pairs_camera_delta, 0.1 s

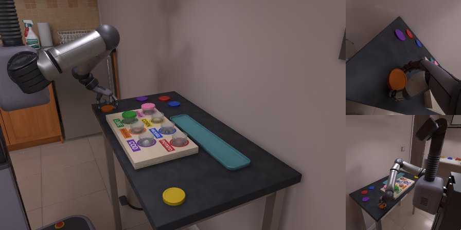R -310 -39 1271, 2 92 39, 99 -7 11, 57, tips 13 5 104, 20 74 105, 5 74 105, -8 34 56. Base. Camera 1336, -2 -92 -40

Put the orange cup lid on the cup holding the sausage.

position x=+0 y=+1 z=+0 grip=-5 thumb thumb_x=+0 thumb_y=+3 thumb_z=+0 index index_x=+0 index_y=-2 index_z=+0 middle middle_x=+0 middle_y=-3 middle_z=+0 ring ring_x=+0 ring_y=+0 ring_z=+0 | base forward=+0 left=+0 turn_left=+0.0
